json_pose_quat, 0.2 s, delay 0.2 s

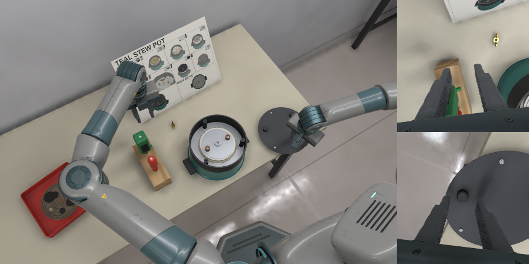R 453 -251 53, 7 -16 -98, 91 41 0, 45. L 697 297 204, 0 0 -100, 7 -100 0, 40. Base. Camera 121 308 1227, 40 -15 -91, -36 -93 0
{"right": {"position": [0.453, -0.251, 0.053], "rotation": [0.073, 0.541, 0.837, -0.048], "gripper": 0.045}, "left": {"position": [0.697, 0.297, 0.204], "rotation": [0.001, -0.999, -0.035, 0.001], "gripper": 0.040}, "base": [0.000, 0.000, 0.000]}

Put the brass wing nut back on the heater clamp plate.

{"right": {"position": [0.452, -0.250, 0.049], "rotation": [0.074, 0.541, 0.836, -0.048]}, "left": {"position": [0.724, 0.212, 0.115], "rotation": [0.000, -0.999, 0.032, -0.005]}}
